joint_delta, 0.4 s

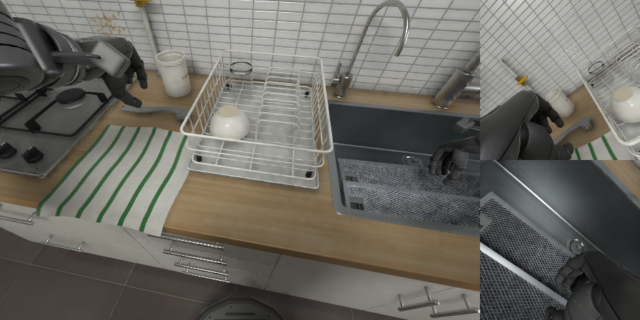R joints 87 69 -94 60 93 -65 -1, 481 -584 111, -38 6 -92, 91 -15 -38, 37, tips 15 21 124, 21 72 125, 4 73 125, -12 73 121, -27 75 110. L joints 111 61 -78 130 62 -78 64, 467 188 391, 35 -5 -94, -93 13 -35, 14, tips 15 -26 124, 15 -67 125, 7 -43 74, -10 -40 66, -22 -40 59. Torso joints 247. Base. Head 0 45. Camera 113 -2 612, 65 0 -76, 0 -100 0

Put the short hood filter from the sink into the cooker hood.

R458487499479515544489501t500500500i500500500l500500500 L500500500500500500500501t500500500i499500500m500501499r500500500l500500500 B500500500
